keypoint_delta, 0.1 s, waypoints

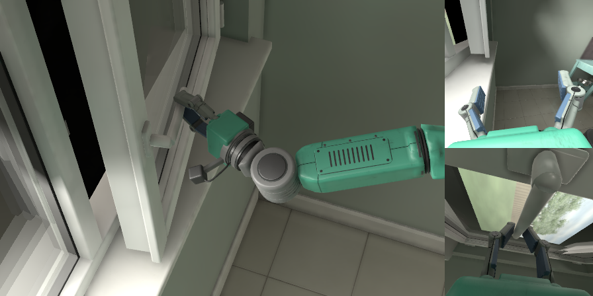R -81 942 772, -71 2 70, -1 -100 2, 18. L -164 1280 391, 54 9 84, 81 -34 -48, 116. Camera 2355, -1 81 58, 100 1 0

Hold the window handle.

R578495507483477482484512481 L501499499501501499500501499
